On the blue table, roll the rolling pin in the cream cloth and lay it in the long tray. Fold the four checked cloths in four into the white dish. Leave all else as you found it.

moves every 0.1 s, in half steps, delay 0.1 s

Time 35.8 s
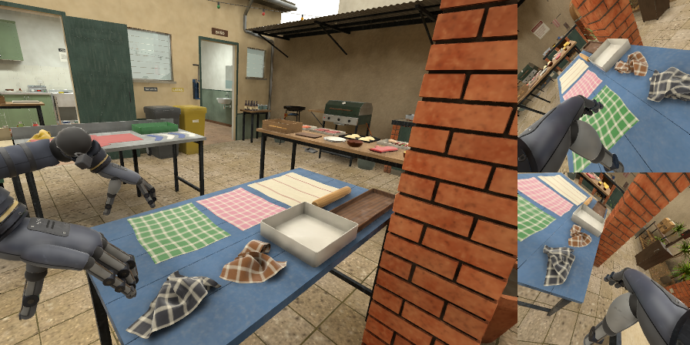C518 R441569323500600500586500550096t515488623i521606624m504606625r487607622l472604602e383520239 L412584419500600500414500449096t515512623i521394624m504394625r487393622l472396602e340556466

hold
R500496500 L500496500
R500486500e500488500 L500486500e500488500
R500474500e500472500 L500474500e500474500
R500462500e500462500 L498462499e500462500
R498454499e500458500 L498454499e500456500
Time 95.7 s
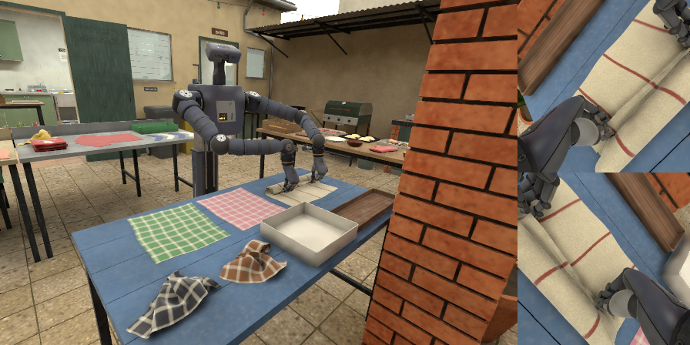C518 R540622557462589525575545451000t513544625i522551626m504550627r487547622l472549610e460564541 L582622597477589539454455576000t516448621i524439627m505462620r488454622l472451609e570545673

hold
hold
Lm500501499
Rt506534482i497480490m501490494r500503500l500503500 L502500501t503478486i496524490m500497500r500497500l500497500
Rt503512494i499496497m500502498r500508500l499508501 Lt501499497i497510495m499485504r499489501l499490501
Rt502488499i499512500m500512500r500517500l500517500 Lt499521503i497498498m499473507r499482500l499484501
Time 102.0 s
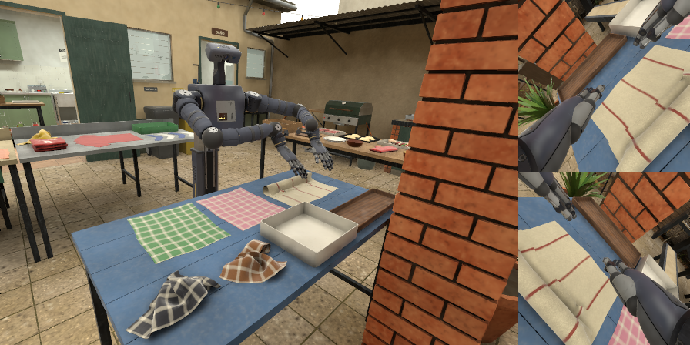C518 R540600557489599507583513446029t556604575i527644596m504653602r482645598l461621588e453555528 L583600597493599512449486585030t557397574i526357597m504347602r483355597l460377585e568536692

R495508513494500493500t499500500e496502498 L485508505492498494500t499499500
R492510518491500490500t501500500 L478512506490498493500
R491514527489502485500t500500499 L468516508485498489500
R486522533489502480500 L462520512481498488500
R484524539488502477500 L459524515479498487500
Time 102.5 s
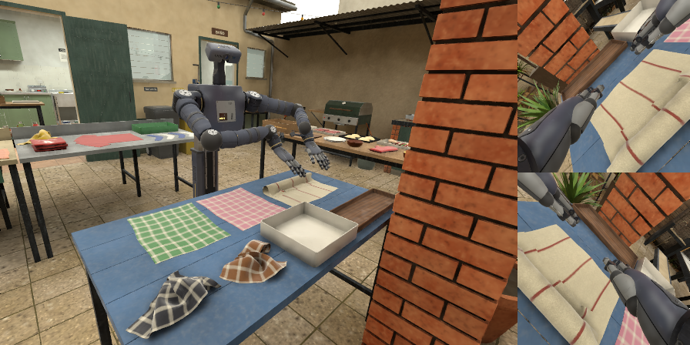C518 R538604563501600499584499445030t555604574i527644597m504653602r482645598l460623585e451559529 L576604599501600499447501585029t556396574i526357597m504347602r483355597l460377585e565537698

R483526536487502479500 L461526516478498486500
R481528535487500479500 L462528519478498486500
R480528533487502479500e491528511 L465530520478498486500
R477530529487502479500 L469530522479498487500
R476530531487500479500 L470530524479498487500
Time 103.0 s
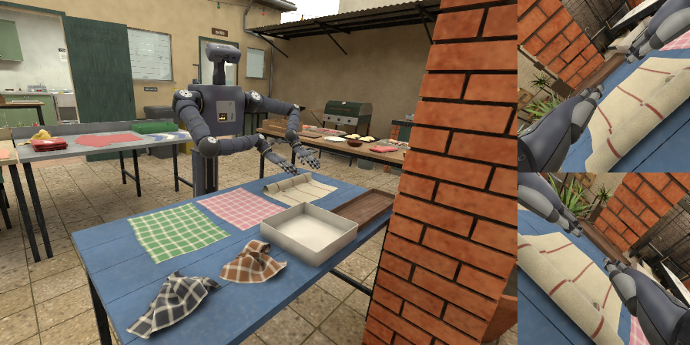C518 R533611572521597486580475446030t555604574i527644597m504653602r482645598l460623585e448567532 L566611603513597479447525581030t556396574i526357597m504347602r483355597l460377585e560539707

R472532530488500482500 L471530527481498488500
R470532531491500485500 L470530529485500489500e492506509
R470534529492500488500 L472532530487500490500
R473536528492500488500e493526521 L473536528489500491500
R476538525491500490500e494524519 L477540523488500493500
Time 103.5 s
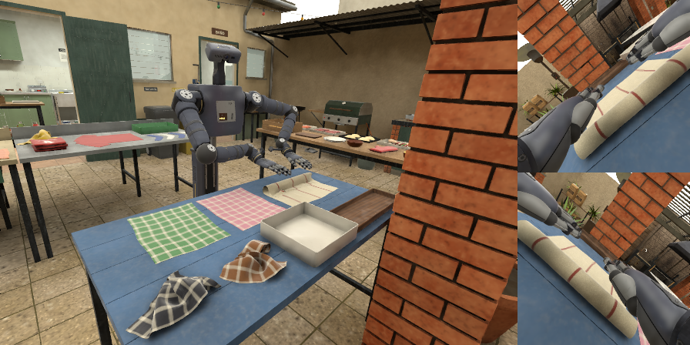C518 R526620580535591477575458449030t555604574i527644597m504653602r482645598l460623585e444576538 L559620611523591465450542576029t556396574i526357597m504347602r483355597l460377585e558542710

R482540516493500491500e494524519 L484540517490500493500
R489538511496500494500e493520517 L489536511493502495500
R496532505e495512513 L494530504
R499524502e497508507 L497524501
R498516499e498504504 L500516500
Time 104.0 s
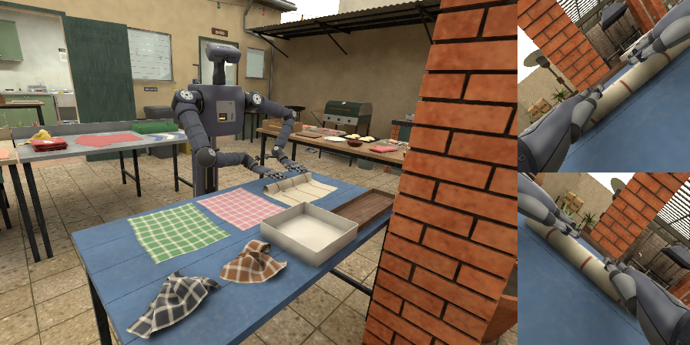C518 R524630582539588474573453450030t555604574i527644597m504653602r482645598l460623585e443580541 L556630613526588460452548573029t556396574i526357597m504347602r483355597l460377585e556548708

hold
R500502500
hold
L500500500
hold
R500500500 L500502500
R500504500
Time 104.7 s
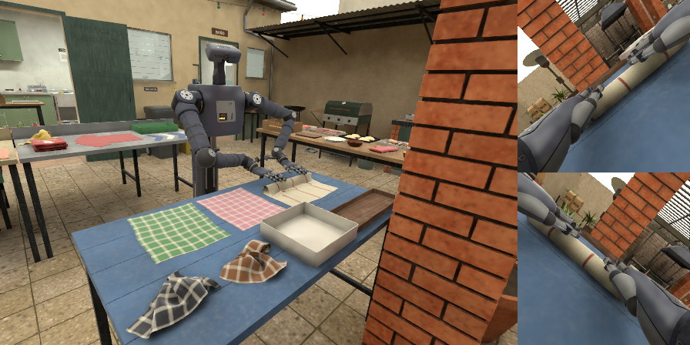C518 R524630582539588474573453450030t555604574i527644597m504653602r482645598l460623585e443581542 L556630613526588460452548573029t556396574i526357597m504347602r483355597l460377585e556549708

R500506500 L500504500
R499506502
R500506500 L498502499
R498506499 L498502499
R498506499 L500502500
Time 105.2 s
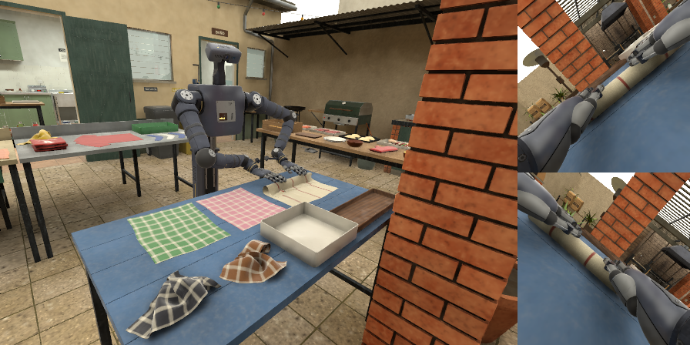C518 R524632582539588474573453450030t555604574i527644597m504653602r482645598l460623585e443581542 L556631613526588460452548574029t556396574i526357597m504347602r483355597l460377585e556549708

R500508500 L500502500
R500508500 L500504500
R500506500
L500502500
hold
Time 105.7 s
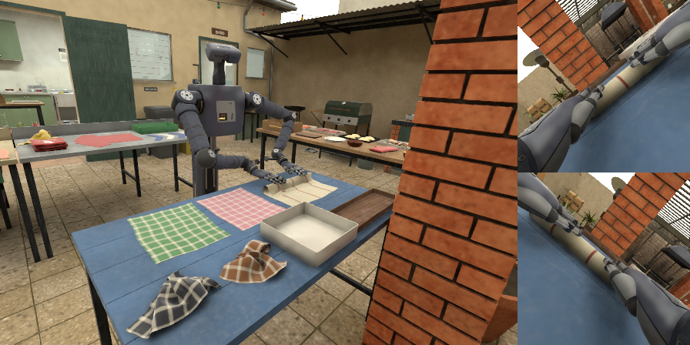C518 R524634582539588473573453450030t555604574i527644596m504653602r482645598l460623584e442582543 L556632613526588460452548573029t556396574i526357597m504347602r483355597l460377585e556550708

Ri500499501l501499502
hold
hold
R500504500 L500504500
Ri500498502 L500506500
R500506500l500498502 L500506500
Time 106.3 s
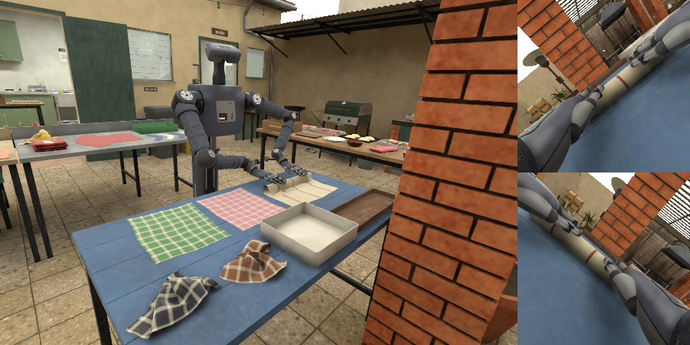C518 R524634582539588473573453450030t555604574i527644596m504653602r482645598l460624584e442582543 L556633613526588460452548574029t556396574i526357597m504347602r483355597l460377585e556550707

L500506500
Rl501497503 L500506500
R498506499 Ll500500501
Ri500497503
R500508500 L500504500l500501502
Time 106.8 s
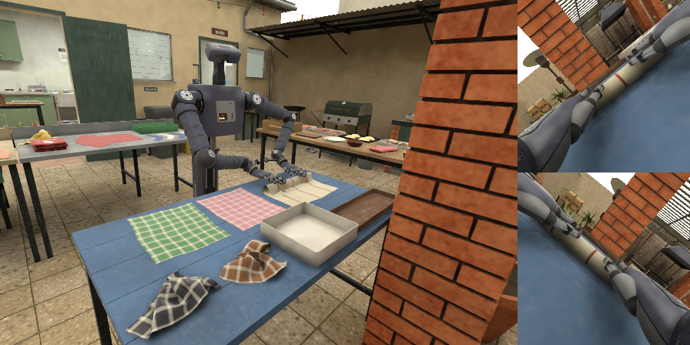C518 R524634582540588473573452451030t555604574i527644596m504653602r482645598l460624584e442582543 L556633613526588460452548573030t556396574i527356595m504347602r483355597l460376584e556551707

Ri500497504l500497504 Li500502502l500502502
Rl500496504
Li500502503
Rl501496505 Ll501502503
Ri500496504 L500504500i501502503l501503503
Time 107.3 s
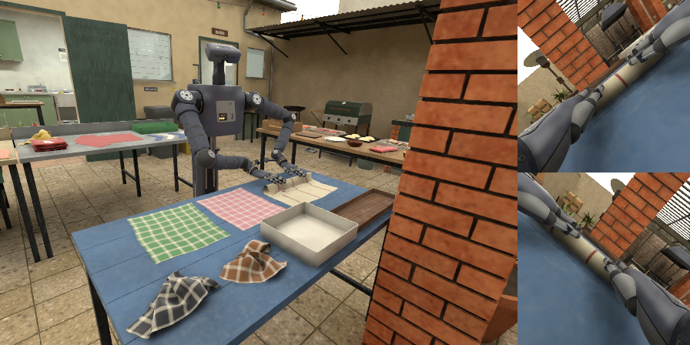C518 R524634582540588473572452451030t555604574i527644596m504653602r482645598l460624584e442582543 L556633613527588460452548573030t556396574i527355596m504347602r483355597l460376584e556551707

Rl501496505 Li501503503
Ri500496505l501495505 Li500503504l500503503
Li500502502
Ll500503504
Li500502502
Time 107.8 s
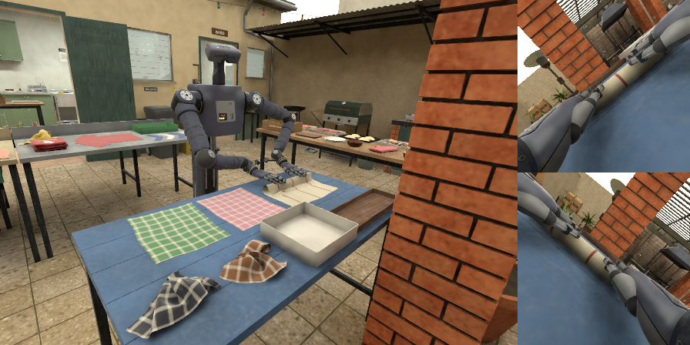C518 R524634582540587473572451451030t555604574i527644597m504653602r482645598l460623585e442582543 L556633613527587459452549573030t556396574i527355596m504347602r483355597l460377585e556551707

Li501501501
R502508496i500496504 L503508497
R506508492 L508506492i501501500
R513508486 L513506486i501501500
R517506481 L517506481i500501499
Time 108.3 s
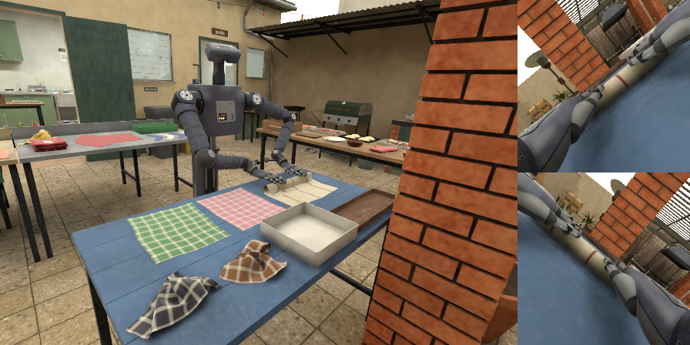C518 R525634581540587473572452451029t555604574i527643597m504653602r482645598l460623585e442582543 L557633612527587459452549573030t556396574i527356597m504347602r483355597l460378586e556551707

R518506479i500497503 L519506482505500504500i500501499l501501501
R518506479 L519506482i501500497
R518506479l500497503 L519506482
R519506482i500499501l500498503 L519504480i500499497
R519504482l500499502 L519502480i499501502
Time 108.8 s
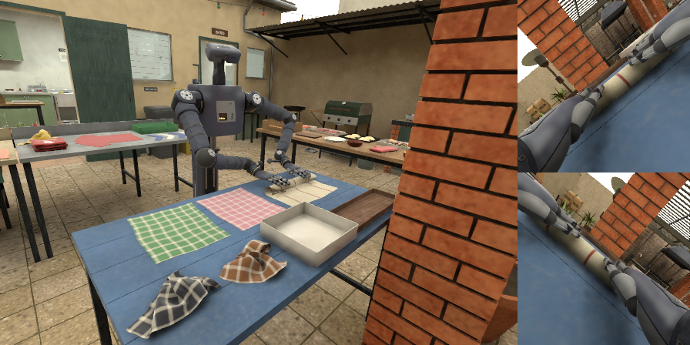C518 R530634576539588473573452451028t555604574i527641599m504653602r482645598l461621587e443580541 L562634607526588461451547574030t556396574i527356595m504347602r483355597l461377585e557553704

R517504481504500502500i500501500 L519502480l500502501
R518506479i500502498l500499502 L519502480i500501503l499501501
R519506480i500502498l500499501 L519504482i500499500
R520508478501502503500i500500499l500500499 L519506480502498501500t499501502l499499499
R520510478t500500502i500500499l500500499 L519506480i500500499l500499499
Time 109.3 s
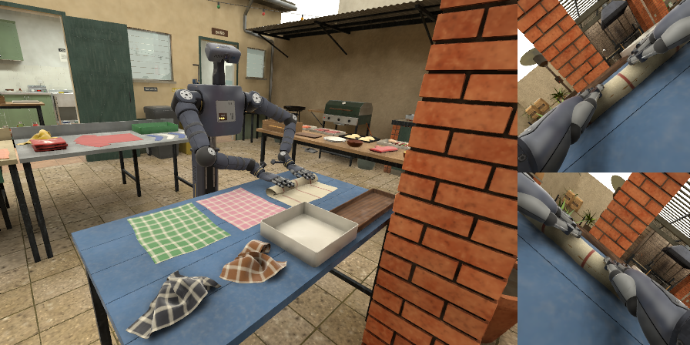C518 R534634571539588474573453450028t556604573i527642599m504653602r482645598l460621588e444579540 L567633602526588460451547573029t556395572i527356597m504347602r483355597l460378586e558555701

R519510480t500499503i500500499 L521508481
R519510480i500500498l500501498 L520510483i500501500
R520510478t500498504i500504493l500502497 L520508483t500502504
R518508479t502497504i500505491l500503496 L520508484504500502500
R513508484i500504494 L515508489t500503505i500499500
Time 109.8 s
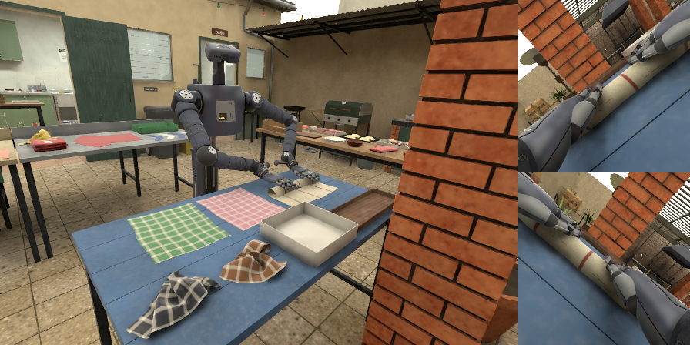C518 R539634566539588474572453450027t555606572i526642600m504653602r482645598l461620589e445577540 L572633596525588460451547573028t555395572i527357597m504347602r483355597l460377585e559556698

R509508489500500504500t500497504i500500499 L509510495
Rt502497504 L505510498t500503505
Rt501497505 Lt500503505
Lt500503505
Lt500503505
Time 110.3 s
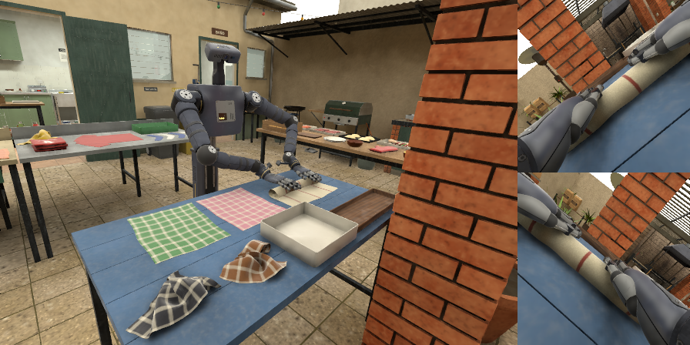C518 R541633565539588475573453450029t556604574i526643596m504653602r482645598l461620588e445577539 L573633595525588460450547573029t555396574i527356597m504347602r483355597l460377585e559556698

Rt501497504
Rt502496504
Rt502497504
hold
Lt501503504
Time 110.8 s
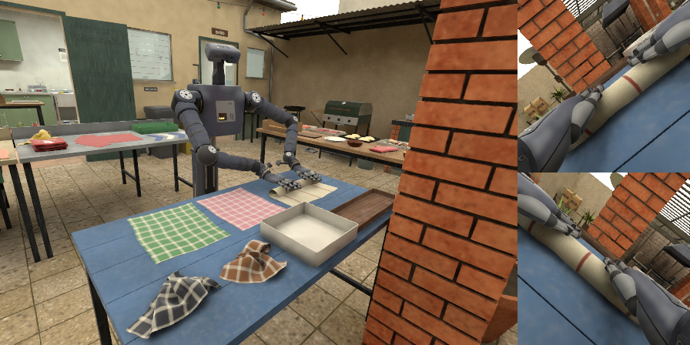C518 R541633564539588475573453449029t556604575i526643596m504653602r482645598l461621588e445577539 L573632595525588460450547573030t555396575i527356597m504347602r483355597l460377585e559556697

Rt501497504
hold
hold
Rt502497503
hold
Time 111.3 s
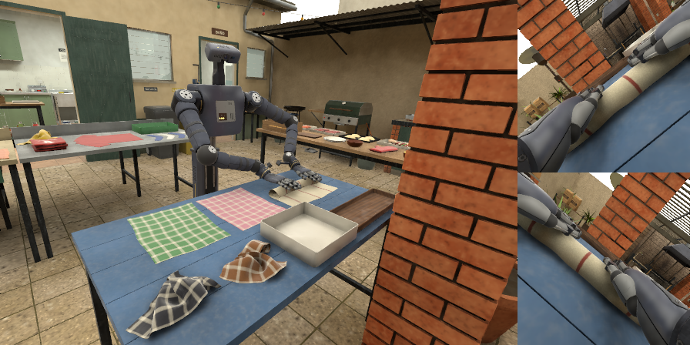C518 R541633564539588475573453449029t555604575i526643596m504653602r482645598l461621588e445577539 L573632595525588460450547573030t555396575i527356597m504347602r483355597l460377585e559556698

hold
Rt501498504
Rl499502497
hold
Rt502497503
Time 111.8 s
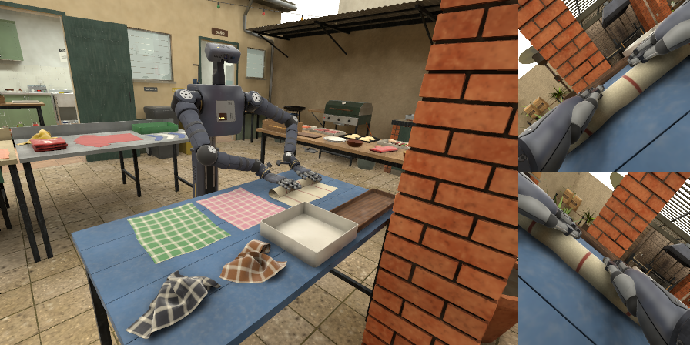C518 R541633565539588475573453449029t556604575i526643596m504653602r482645598l461621588e445577539 L573632595525588460450547573030t555396575i527356597m504347602r483355597l460377585e559556698

Rt501497504
hold
hold
Lt501502503
R502512496t501497503
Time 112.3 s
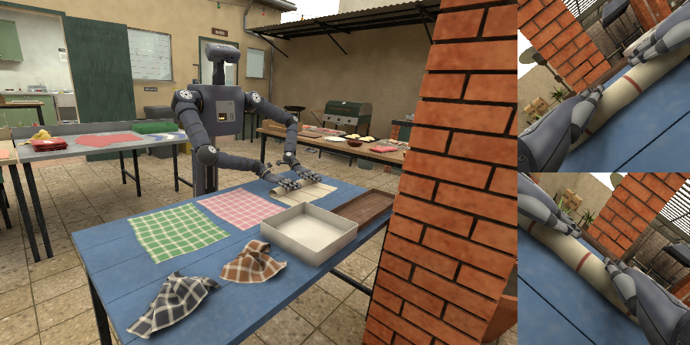C518 R541633564539588475573453449029t556604575i526643596m504653602r482645598l460621588e445577539 L573632595525588460450547573030t555396575i527356597m504347602r483355597l460377585e559556698

R503510493 L504512500
R508508491 L510510496
R515508485t504497503 L515510489
R519508482t505497502 L520510484
R519510480t500499502 L520510483
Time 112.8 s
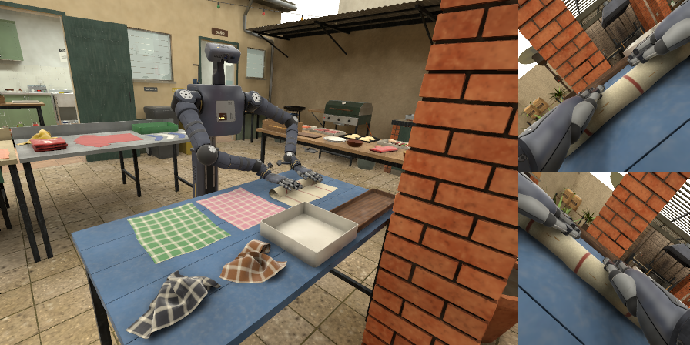C518 R543633562539588475573453449030t557603575i526643596m504653602r482645598l460621588e446576539 L575632593525588460450547573030t556396575i527356597m504347602r483355597l460377585e560557696

R519510480 L520510483503500497500
R519508480 L520510483
R518508479t499499502 L518508484
R518508479497502503500 L518508484
R518508479 L520508484
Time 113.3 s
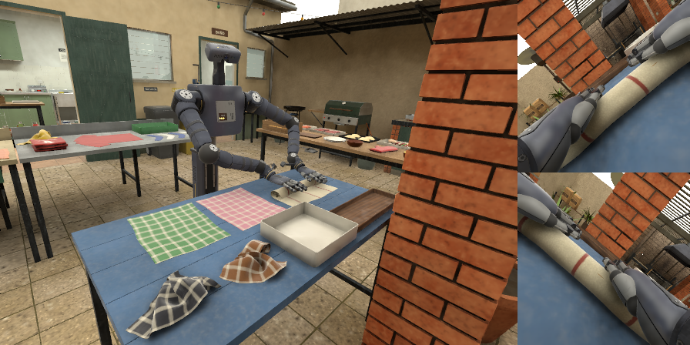C518 R548633557538589475573454449030t556603575i526643596m504653602r482645598l460621588e448575539 L580632588525588461451547573031t556397576i527356597m504347602r483355597l460377585e560558692

R519506480t500499501 L520508484503500499500t500501501
R519506480 L519508482
R519508480 L519506482t500500499
R519508480t501500499 L519508482t501500500
R518506479t500501499 L517508481502500496500t500499499
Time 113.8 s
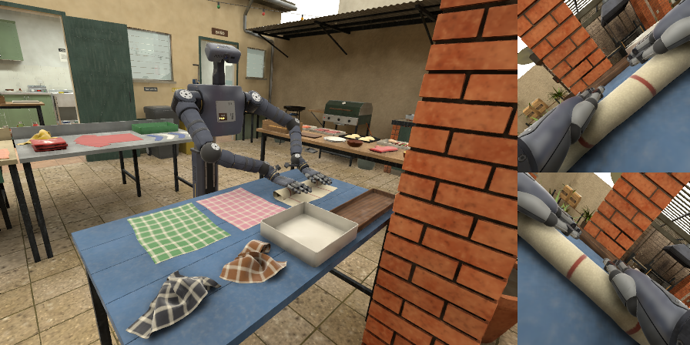C518 R552633552538589474573454449030t555603576i526643596m504653602r482645598l460621588e450574540 L585632583525589462451546574031t555397576i527356597m504347602r483355597l460377585e561560688

R516506483t498501499 L515508485t500499499
R512508488497500501500t497501500 L515508491
R508508492t497501500 L509508495t501500499
Rt498501500 Lt502500499
Lt501500500
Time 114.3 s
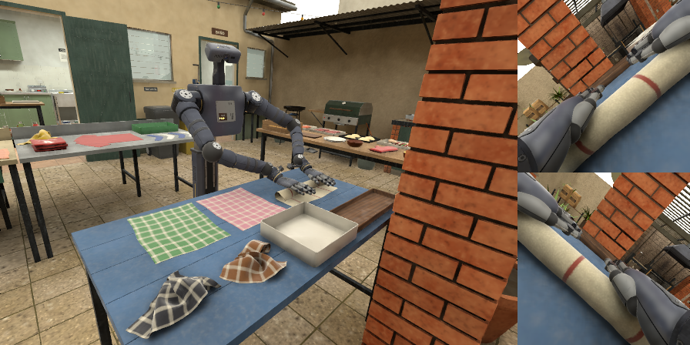C518 R555632549537589474573454449029t552604575i526643596m504653602r482645598l460621588e451573540 L588632580526589462451546574030t556396575i527356597m504347602r483355597l460377585e562560686

Rt500500499
Lt499500500
R500506496t500500499 L500506500
R501502498t499501500 L500502500
R501494498 L500494500
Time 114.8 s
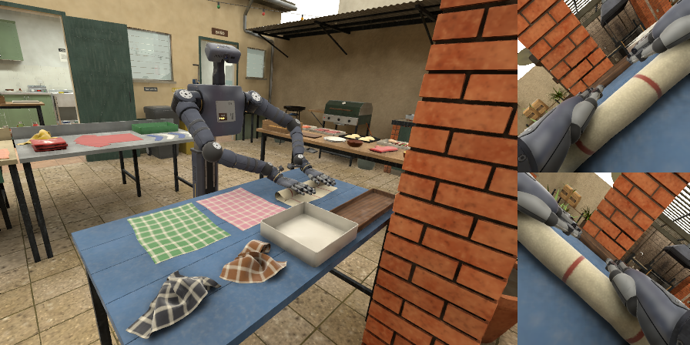C518 R555632549537589474573454450028t551605574i526643596m504653602r482645598l460621588e451573540 L588632580526589462451546574030t555396574i527356597m504347602r483355597l460377585e562560686

R499480497 L499482502
R497470501t503499500 L497474503
R494470504499500497500t505498500 L493472506498500499500
R490478509t505498500 L489478511
R482488516l500502497e495496491 L484486517
